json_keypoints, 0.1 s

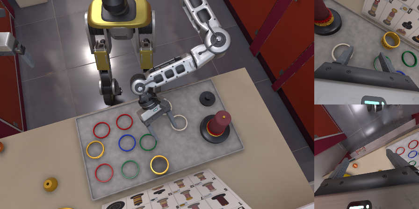R 361 -299 1091, 0 0 -100, 0 100 0, 110. L 532 186 878, 58 41 -70, 58 -81 0, 76. Base. Camera 794 137 1738, -39 2 -92, 4 100 1
{"right": {"points": [360.5, -298.8, 1211.4, 360.6, -363.9, 1091.4, 360.6, -233.9, 1091.3]}, "left": {"points": [463.0, 135.9, 963.0, 560.2, 146.8, 878.5, 504.2, 224.5, 878.4]}, "base": [0.0, 0.0, 0.000]}

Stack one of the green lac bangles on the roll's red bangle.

{"right": {"points": [360.4, -299.0, 1211.3, 360.5, -364.0, 1091.3, 360.5, -234.0, 1091.3]}, "left": {"points": [489.4, 88.3, 961.0, 584.7, 110.2, 876.5, 520.3, 181.0, 876.4]}, "base": [-0.2, -0.1, 0.000]}
